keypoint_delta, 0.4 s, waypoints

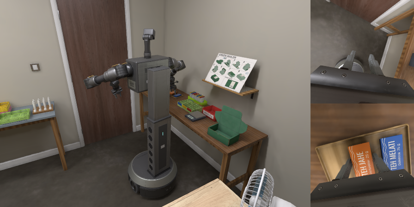R 243 902 2359, 19 97 16, 64 0 -77, 63. L -420 779 1931, 2 90 44, 81 -28 52, 40. Base. Camera 928, 0 41 91, 100 1 0

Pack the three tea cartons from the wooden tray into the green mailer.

R500499500502501495497501503 L502500500497499500497498500 B499500500
